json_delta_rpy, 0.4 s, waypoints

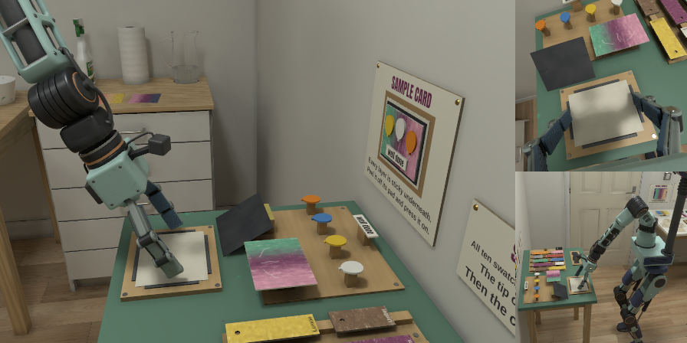R 512 143 26, 46 1 -89, 3 -100 0, 126. Camera 564 -470 428, 12 90 -41, 99 -13 1

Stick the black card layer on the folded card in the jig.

{"arm": {"position": {"x": 3.1, "y": 1.8, "z": -10.4}, "rotation": {"roll": 0.5, "pitch": -0.2, "yaw": 0.0}}}
